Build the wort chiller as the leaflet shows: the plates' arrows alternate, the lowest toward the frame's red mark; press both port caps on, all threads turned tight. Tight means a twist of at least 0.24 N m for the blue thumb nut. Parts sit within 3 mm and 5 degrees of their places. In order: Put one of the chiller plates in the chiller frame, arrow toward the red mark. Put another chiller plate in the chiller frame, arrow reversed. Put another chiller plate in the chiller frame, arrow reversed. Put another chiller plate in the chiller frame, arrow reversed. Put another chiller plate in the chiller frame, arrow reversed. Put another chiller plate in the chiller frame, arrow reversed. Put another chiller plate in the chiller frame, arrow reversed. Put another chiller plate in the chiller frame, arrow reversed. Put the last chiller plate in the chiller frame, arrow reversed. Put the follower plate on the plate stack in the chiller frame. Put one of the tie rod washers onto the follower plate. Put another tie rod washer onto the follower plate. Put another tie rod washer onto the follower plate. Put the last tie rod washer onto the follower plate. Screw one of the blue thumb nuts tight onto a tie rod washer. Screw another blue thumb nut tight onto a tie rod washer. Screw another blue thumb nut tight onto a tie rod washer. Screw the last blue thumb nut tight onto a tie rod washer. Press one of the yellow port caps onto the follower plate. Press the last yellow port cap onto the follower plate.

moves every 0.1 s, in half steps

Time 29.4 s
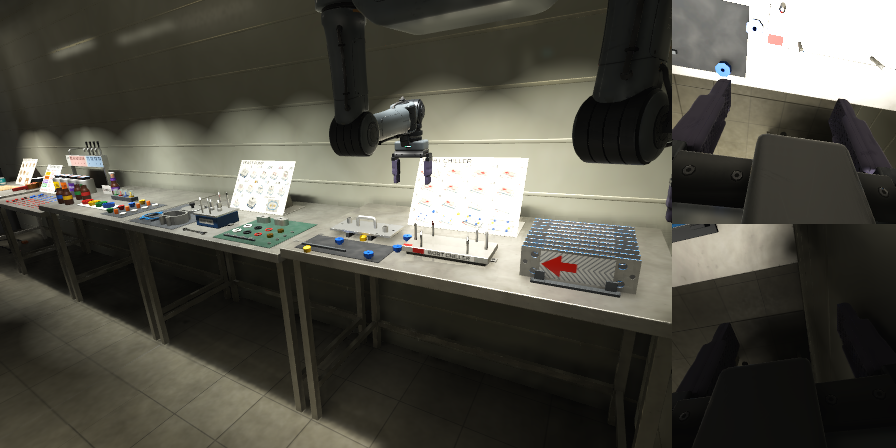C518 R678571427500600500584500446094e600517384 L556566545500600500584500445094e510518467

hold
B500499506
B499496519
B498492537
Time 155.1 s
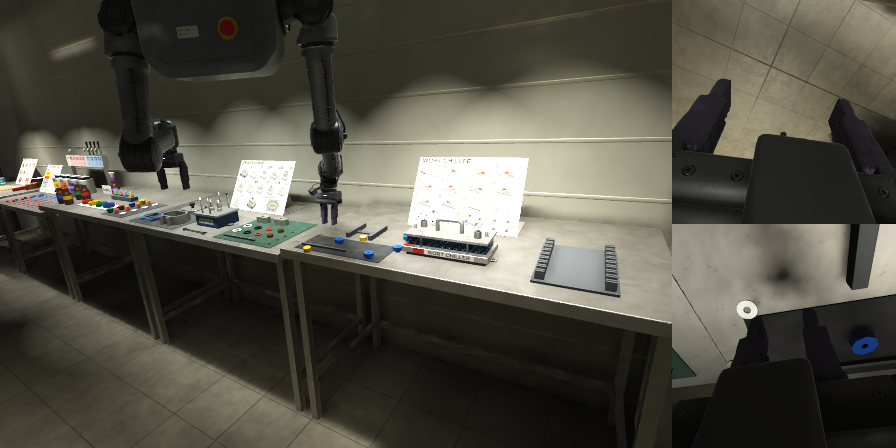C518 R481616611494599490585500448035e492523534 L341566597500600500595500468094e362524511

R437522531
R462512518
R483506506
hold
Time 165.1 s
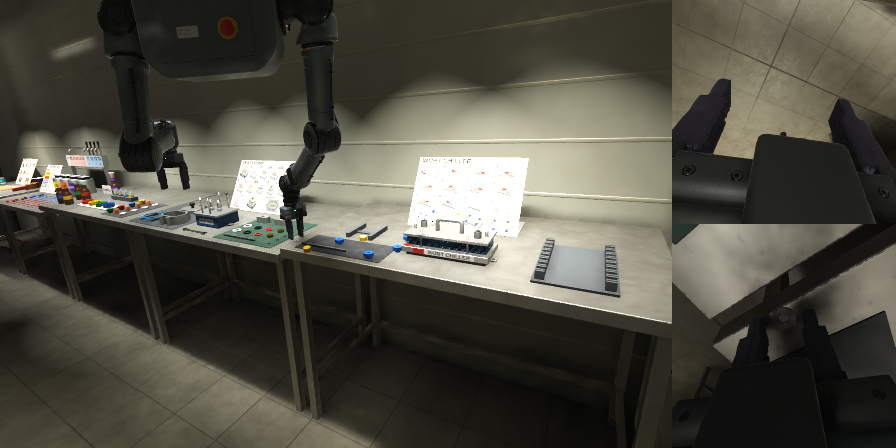C518 R449626601500600500580500560034e488523534 L341566597500600500595500468094e362524511

R500520500
hold
R500502500
hold
R500502500500500500465
hold
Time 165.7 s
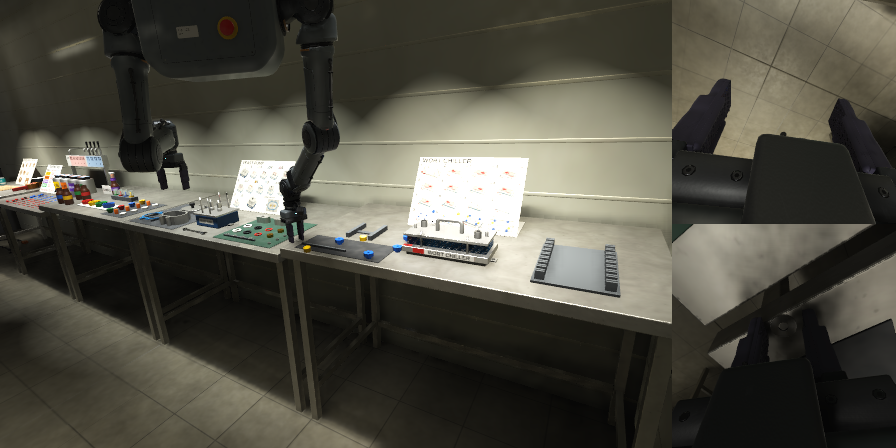C518 R449628601500600500580500560034e487523536 L341566597500600500595500468094e362524511

hold
hold
hold
hold
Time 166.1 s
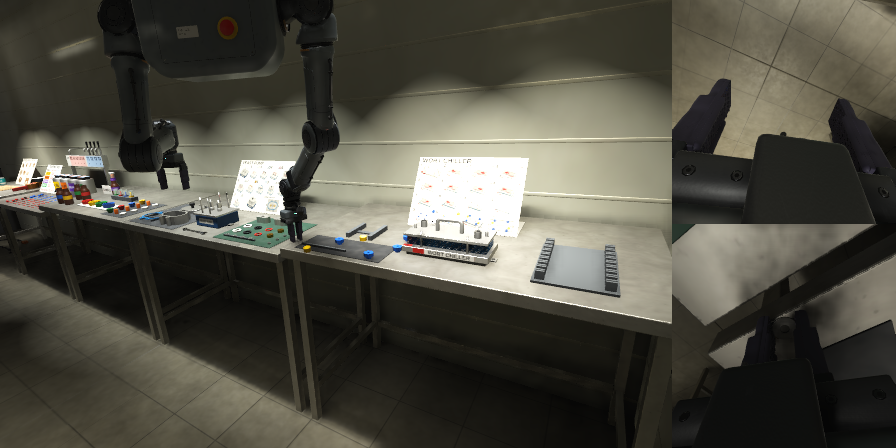C518 R449628601500600500580500560021e487523536 L341566597500600500595500468094e362524511

hold
hold
R500488498
R502470498
R515446494
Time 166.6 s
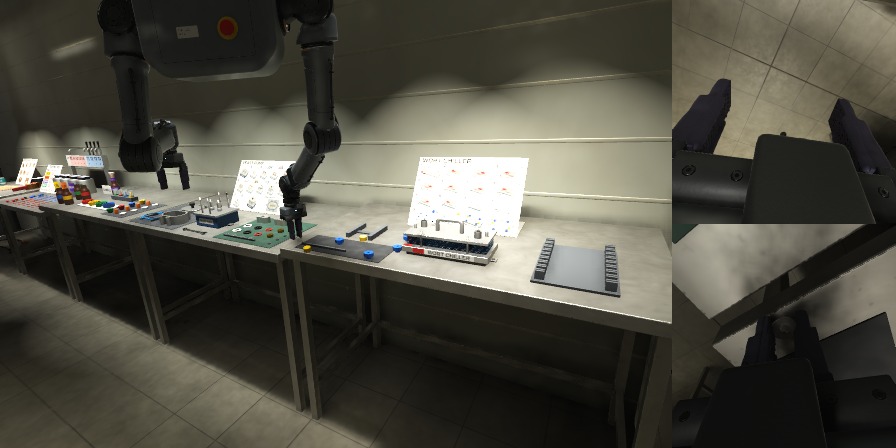C518 R450623601500600500580500560021e488523534 L340566597500600500595500468094e362524511

R533426488
R556412478500502500500
R577406471
R593410467500502500500
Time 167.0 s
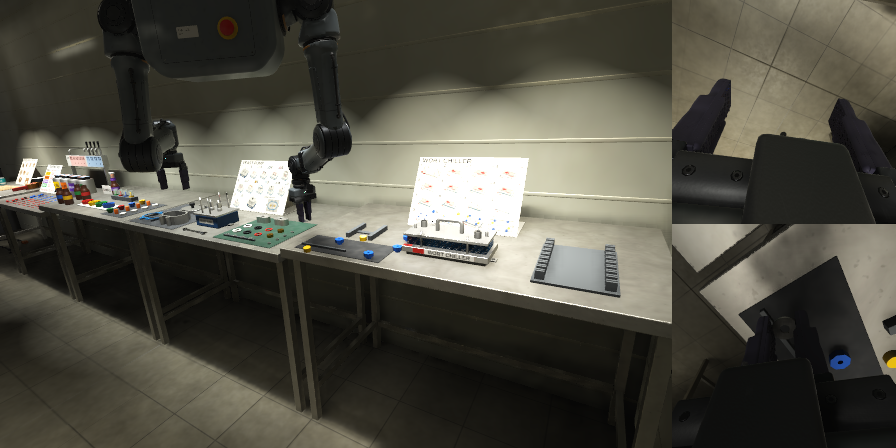C518 R463604596499600501581500559021e496525518 L341566597500600500595500468094e362524511

R601422465500504500500
R606448462498504498500
R610472460498504498500
R612488459
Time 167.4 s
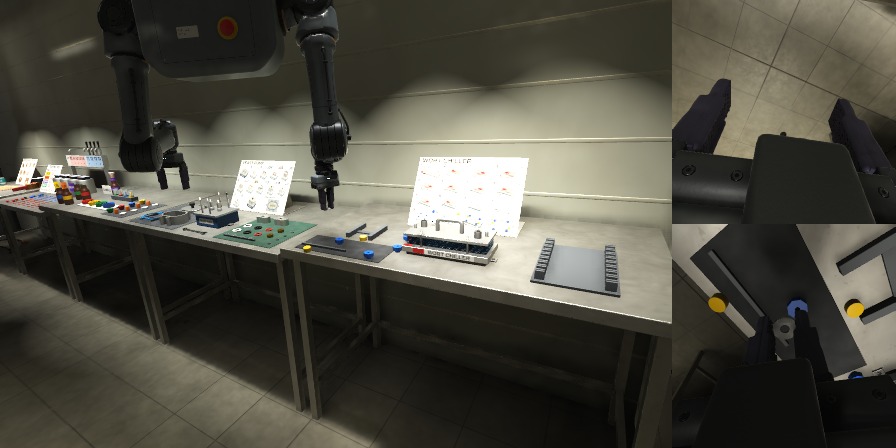C518 R487594588499600500582500557021e494523502 L341566597500600500595500468094e362524511

R610496458500504498500
R610500460500504498500
R612500461500504500500
R610500461500504500500
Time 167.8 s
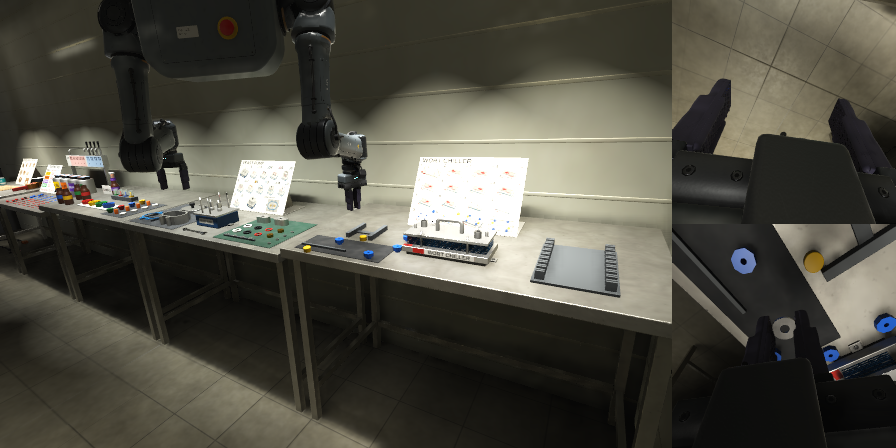C518 R511594579499600500584501554021e487522496 L341566597500600500595500468094e362524511

R608500462
R610500461500504498500
R610500461
R610500461498504498500
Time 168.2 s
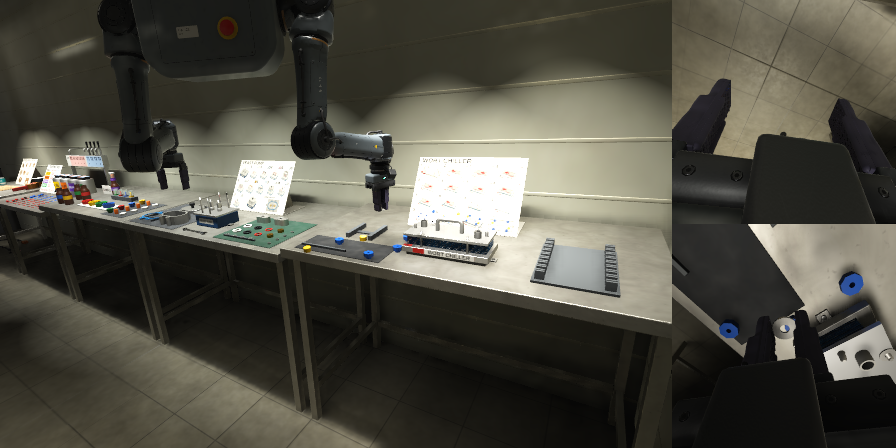C518 R535594570500600500585500552021e484523502 L341566597500600500595500468094e362524511

R610500460498504498500
R612498459500504498500
R610498460500504500500
R610498460
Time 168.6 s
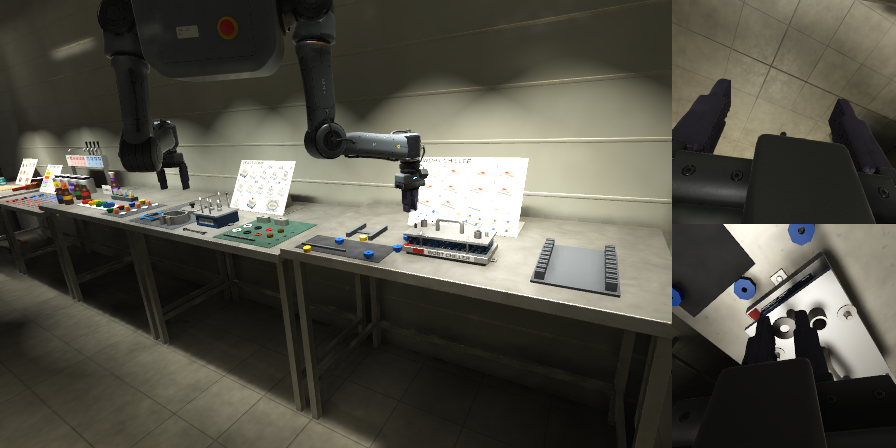C518 R560594562499600500587500550021e491525511 L341566597500600500595500468094e362524511

R610500461500504498500
R610500460
R610502460498504498500
R610502461
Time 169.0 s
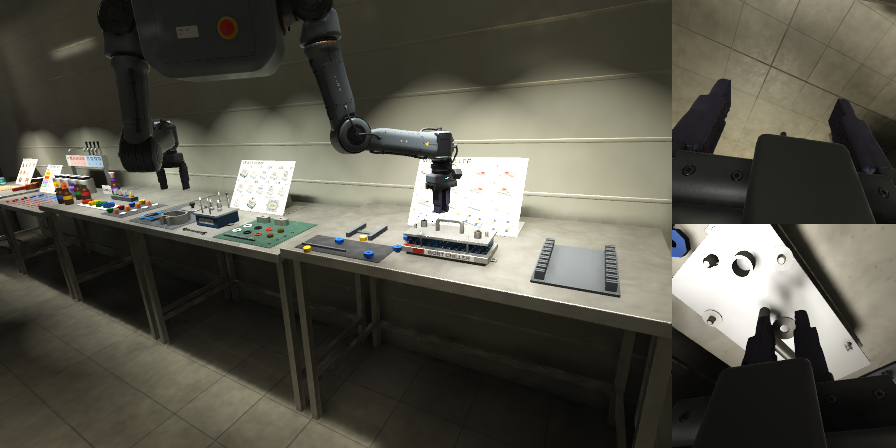C518 R581595554500600500588500548021e509523514 L341566597500600500595500468094e362524511

R608502462500504500500
R600504463
R589504468500504498500
R564502477
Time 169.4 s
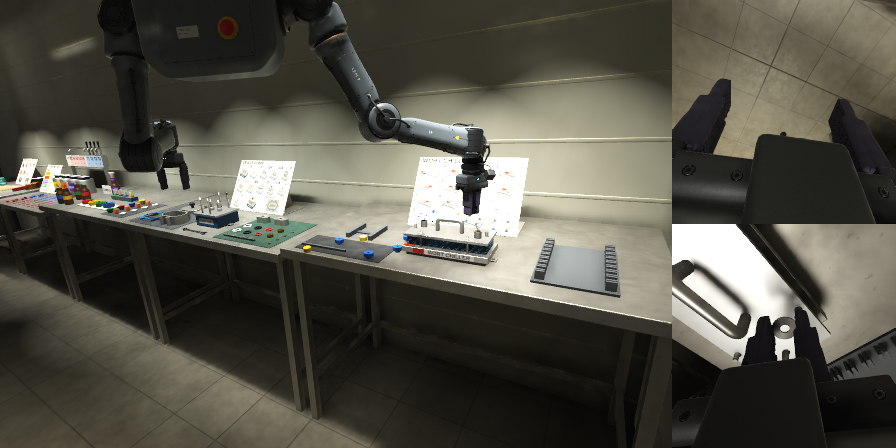C518 R605595546500600499589500545021e529516514 L341566597500600500595500468094e362524511

R539500486
R515500494
R504500498
hold
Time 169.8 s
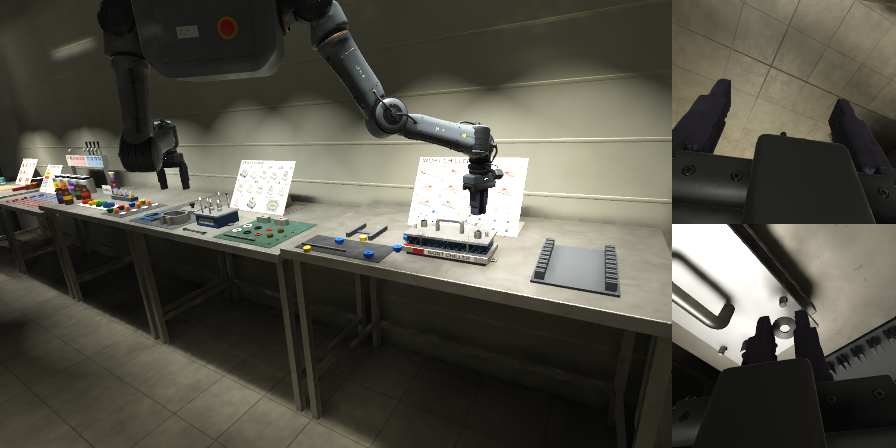C518 R609595544500600499589500545021e533513514 L341566597500600500595500468094e362524511

hold
R498502502
R498506502
R496520502
R498532500
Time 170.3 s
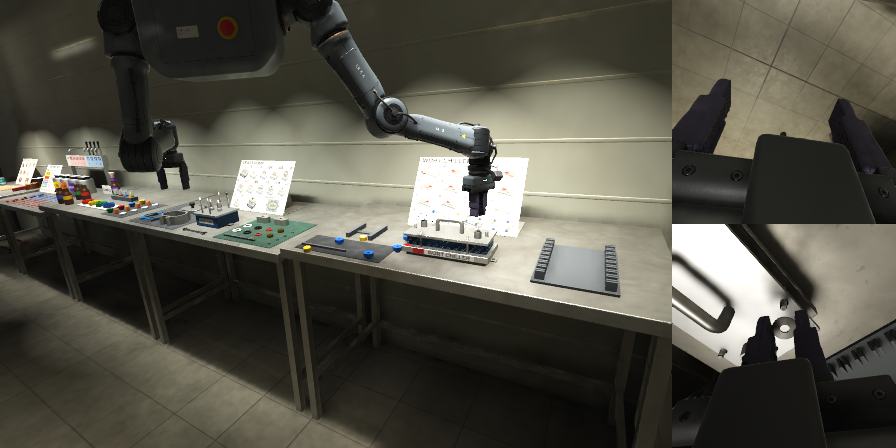C518 R608598545500600499589500545021e534513514 L341566597500600500595500468094e362524511

R500538500
R500536502
R500530502
R500524500
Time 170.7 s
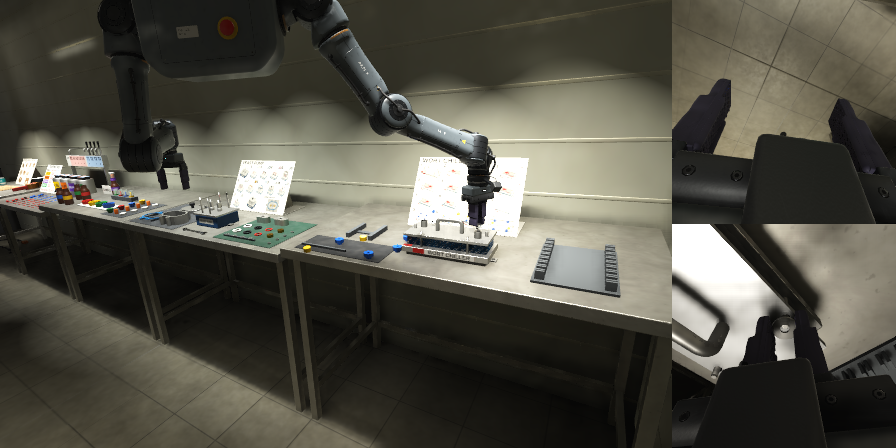C518 R608605545500600499589500545021e537511514 L341566597500600500595500468094e362524511

R500516498
R500510500500500500510
R500506500500500500509
hold
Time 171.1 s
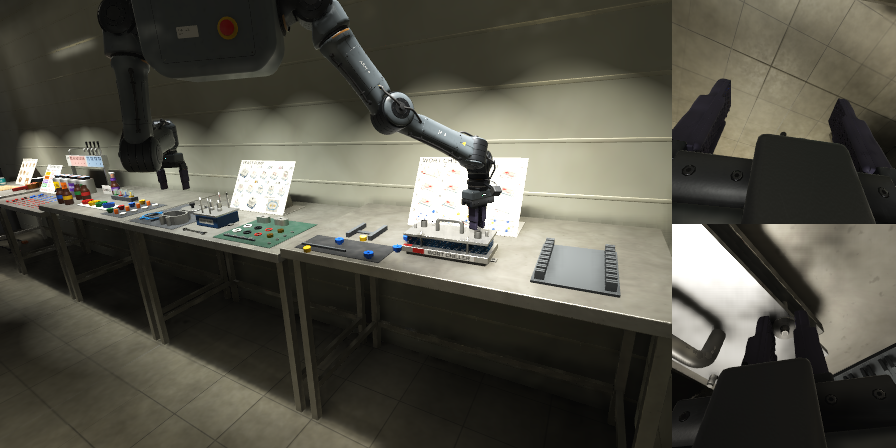C518 R608608545500600499589500545021e538510515 L341566597500600500595500468094e362524511

hold
hold
hold
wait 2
R498476502500500500505
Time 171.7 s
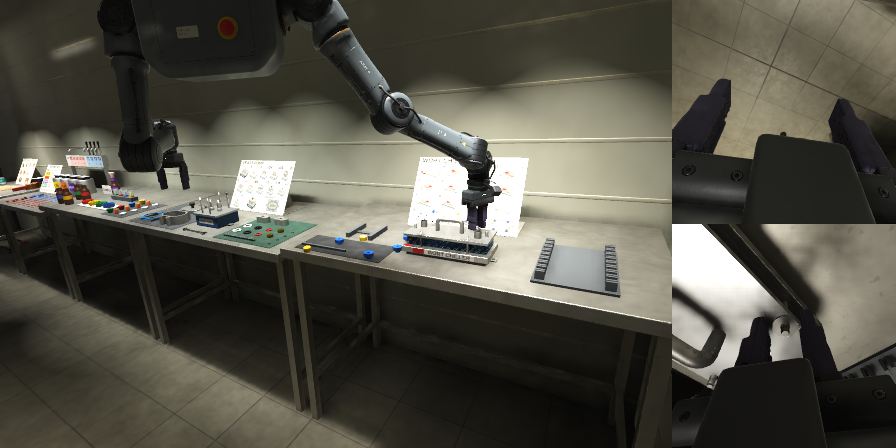C518 R608608545500600499589500545030e538510515 L341566597500600500595500468094e362524511

R494456505e473516493
R480460516500496500500
R457474533500494502500
R433488552500490502500
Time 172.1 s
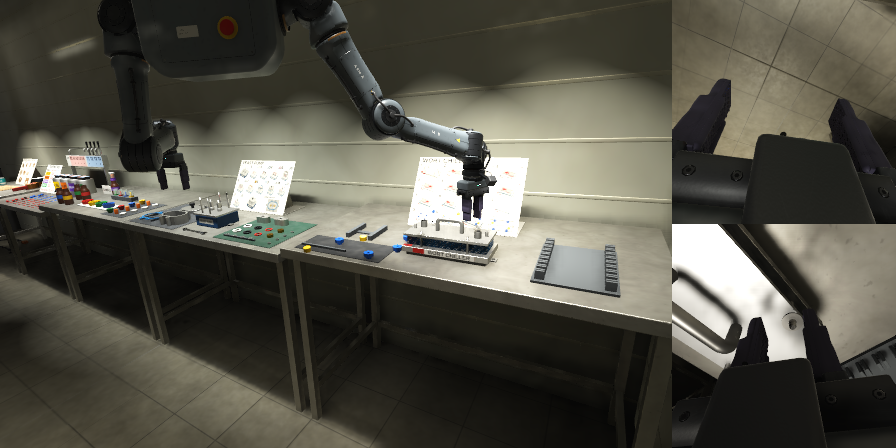C518 R603600549500600500588500547035e530515514 L341566597500600500595500468094e362524511

R417498568500488500500
R406502577500486500500
R402500577500486500500
R402500577500486502500
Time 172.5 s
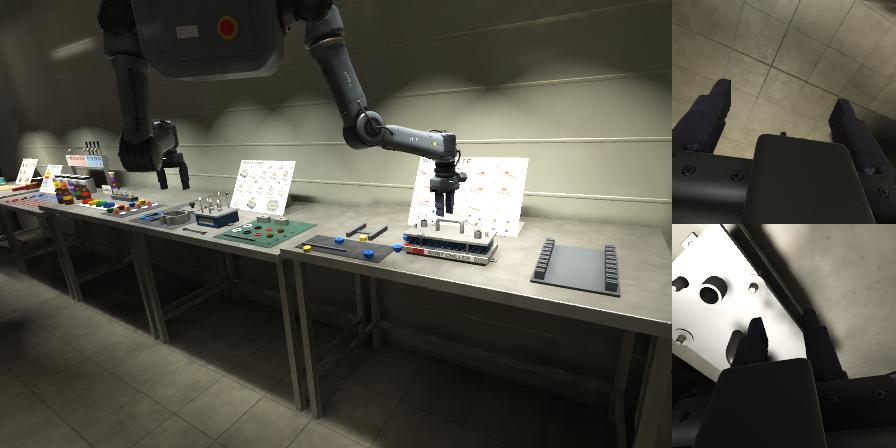C518 R586599562500600499583500555035e517521516 L341566597500600500595500468094e362524511

R402502577502486502500
R404502579502486500500
R402502577500486500500
R402506577500486502500
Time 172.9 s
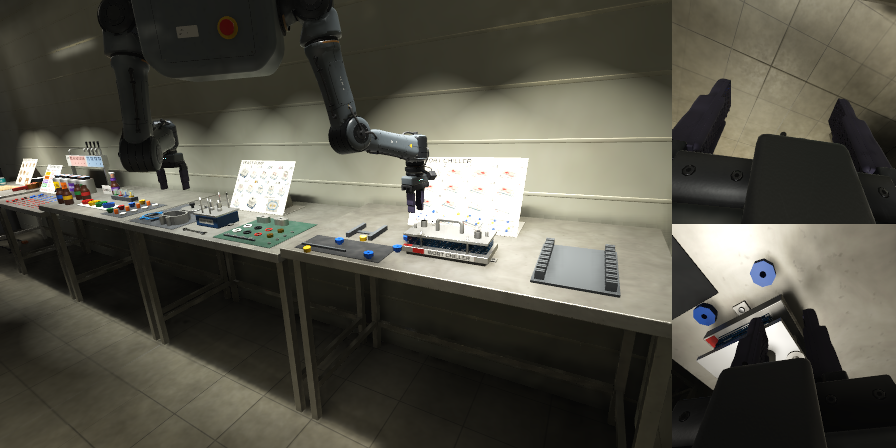C518 R562600581501600500576500565035e507523518 L341566597500600500595500468094e362524511

R404512577500486502500
R404522577500486500500
R402532577500486500500
R402540577502486502500
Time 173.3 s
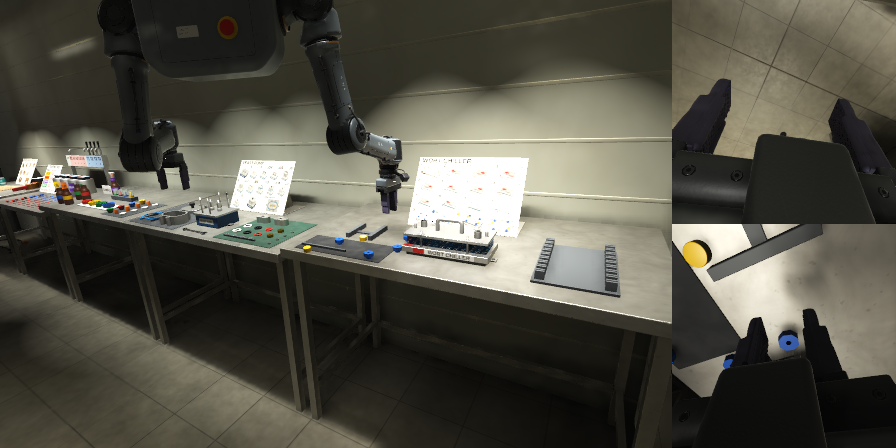C518 R540604598500600499569500573035e506523522 L341566597500600500595500468094e362524511

R404544579502486502500
R404546577500486500500
R406544577500486500500
R411536572502486500500
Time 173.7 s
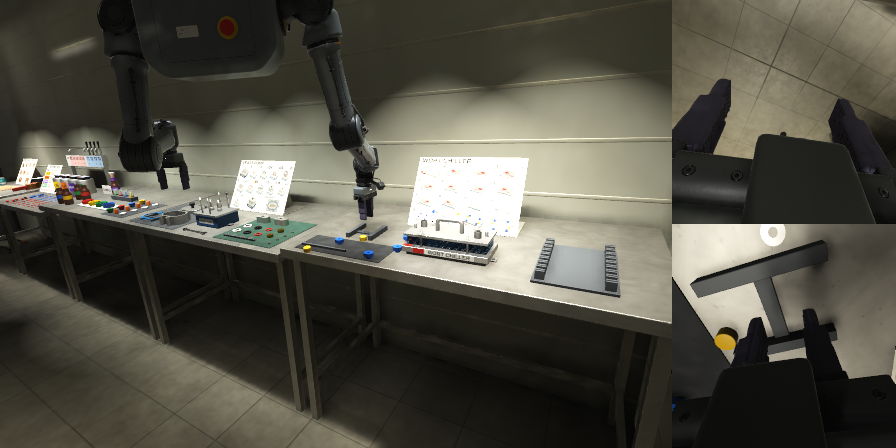C518 R519614615500600500561500580035e506521536 L341566597500600500595500468094e362524511

R419528565502488500500
R441520547500492500500
R463512528500494502500
R483506512
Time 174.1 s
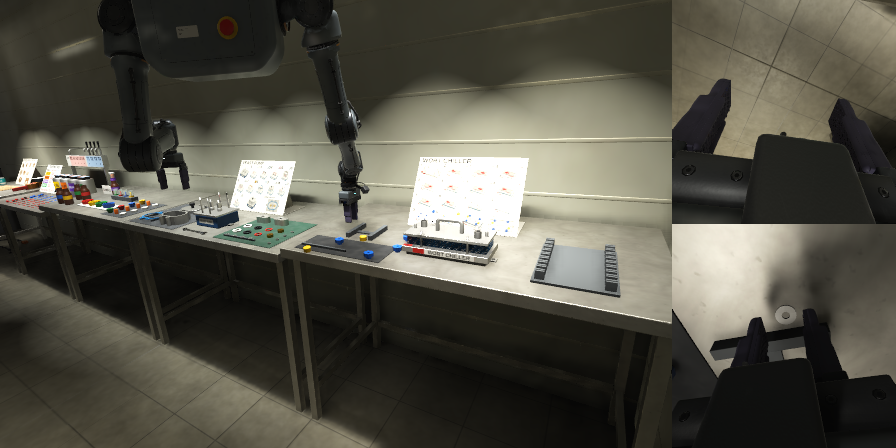C518 R506619626500600500555500583035e503518549 L340566598500600500595500468094e362524511

hold
hold
hold
R504500498
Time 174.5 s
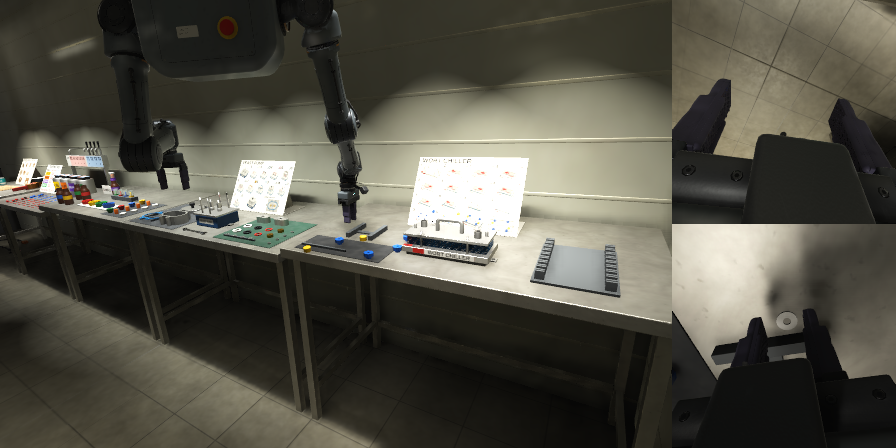C518 R504619627499600500555500584035e503518550 L341566597500600500595500468094e362524511

R508500495
R513500492500500498500
R515500490e500506486
R511504491
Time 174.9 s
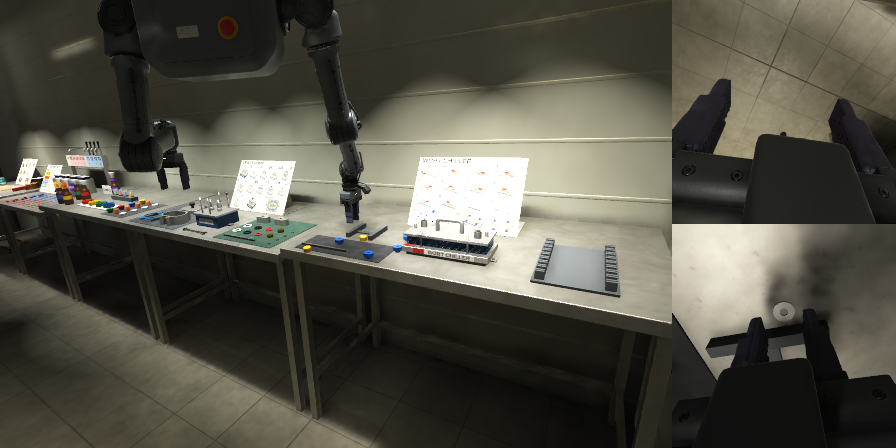C518 R507619625500600500554500584035e503518548 L341566597500600500595500468094e362524511

R506512495
R504526502
R502538502
R500536500
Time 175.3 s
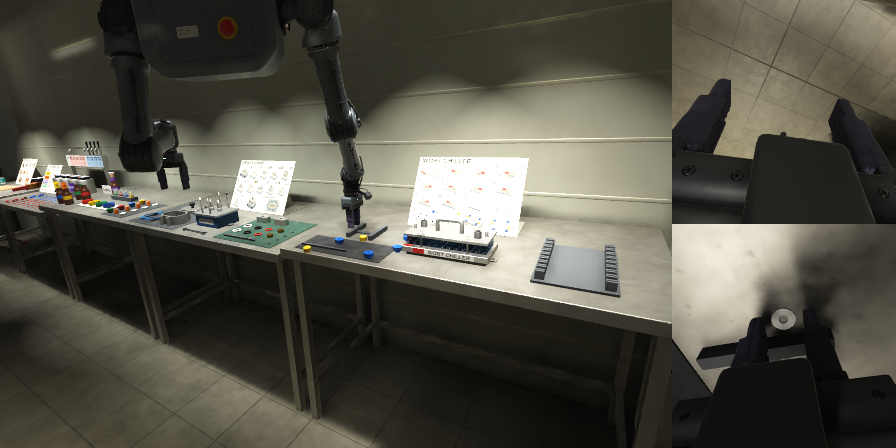C518 R508626625500600500555500584035e503517552 L341566597500600500595500468094e362524511

R500524500
R500512500
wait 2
R500500500500500500465
hold
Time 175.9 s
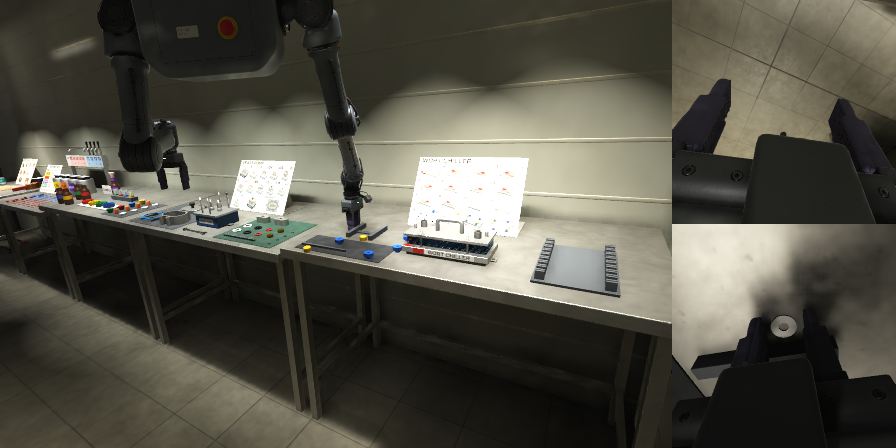C518 R508628625500600500555500584035e503515556 L341566597500600500595500468094e362524511

hold
hold
hold
hold
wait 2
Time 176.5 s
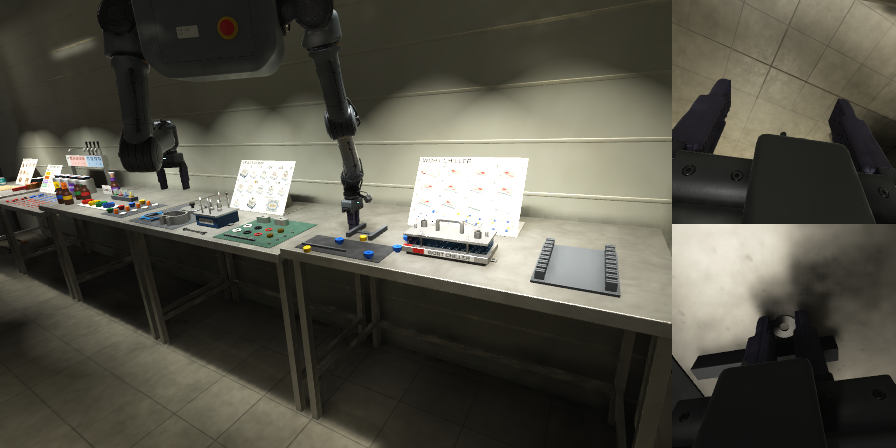C518 R508628625500600500555500584021e503515556 L341566597500600500595500468094e362524511

R500484500
R500466498500502500500
R505442489500504500500
R514422480500510500500
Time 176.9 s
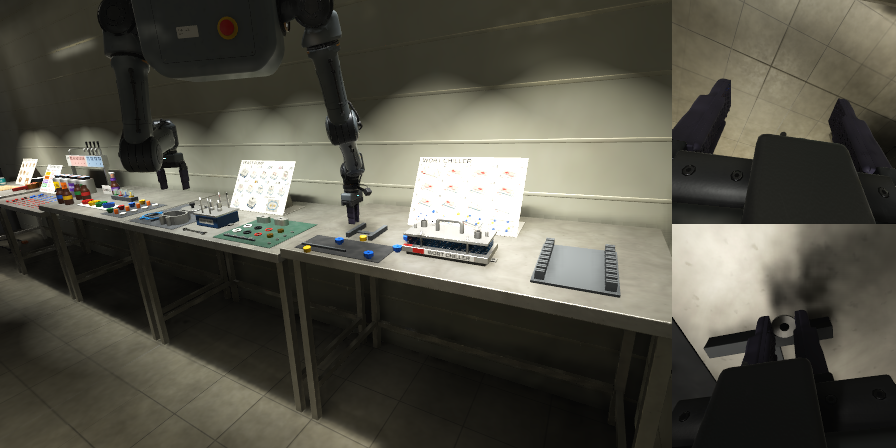C518 R509618623500600500557500582021e504519547 L341566597500600500595500468094e362524511

R532408460500520500500
R548402440500530500500
R564408420500538500500
R571424412498544500500
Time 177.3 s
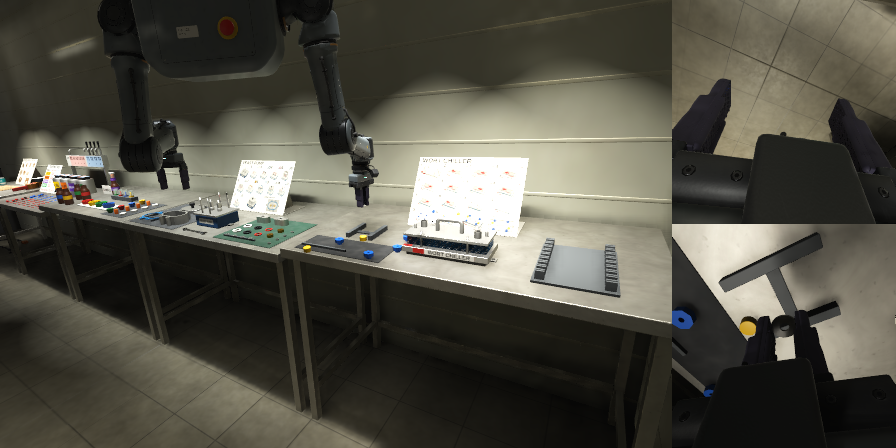C518 R520598609501600501575499566021e500524527 L341566597500600500595500468094e362524511

R576454405498548500500
R576480405498548500500
R578496403498548500500
R576500405500548500500
